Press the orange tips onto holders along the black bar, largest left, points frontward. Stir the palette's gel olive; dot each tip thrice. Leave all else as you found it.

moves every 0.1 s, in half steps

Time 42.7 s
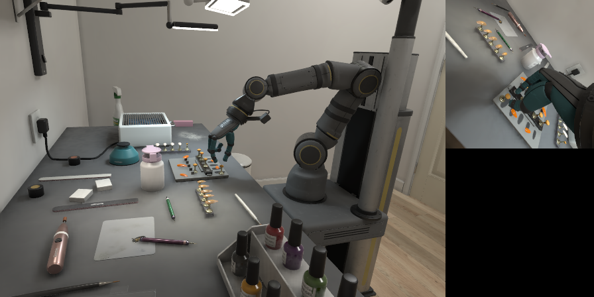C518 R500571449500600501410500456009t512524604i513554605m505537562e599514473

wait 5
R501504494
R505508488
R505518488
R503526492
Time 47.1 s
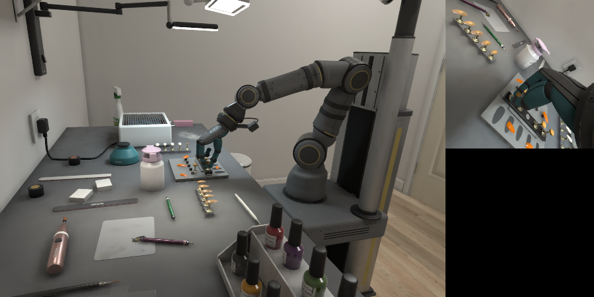C518 R491575447496600498407495464000t513532604i514547605m505537560e592512473

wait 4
Rt500499500i500499500
Ri500501500
Rt500498500i500502500
Rt500497500i500503500
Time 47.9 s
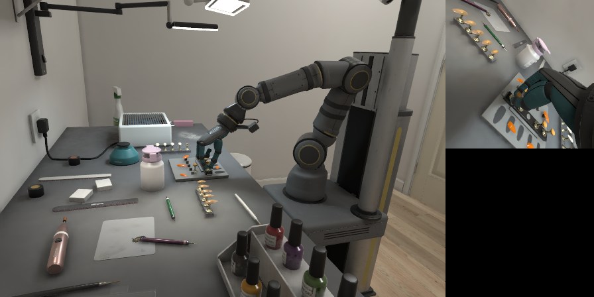C518 R492575447496600498407495464000t513530604i514547605m505537559e592512473

Rt500496500i499504500
Rt500495500i499506500m500500501
Rt500496500m500500502
Rt500497500
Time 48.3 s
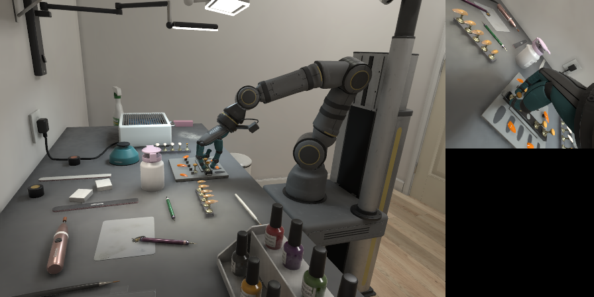C518 R492575447496600498407495464007t512526604i513553605m505537561e592512473

Ri500502500
Rm500500501
hold
R498498502
R498494502
R498488500
R498478500
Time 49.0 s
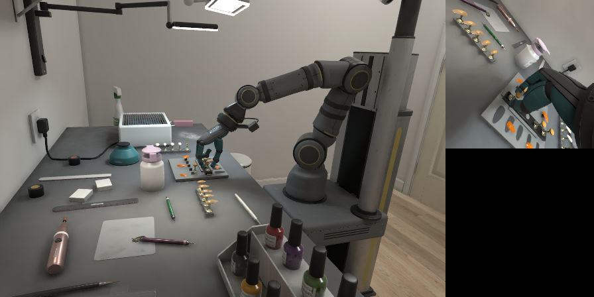C518 R491574447496600498407495464008t512525604i513554605m505537562e592512473

R498466500
R498452502
R484456505502504498500
R459478512501510494500e461492491
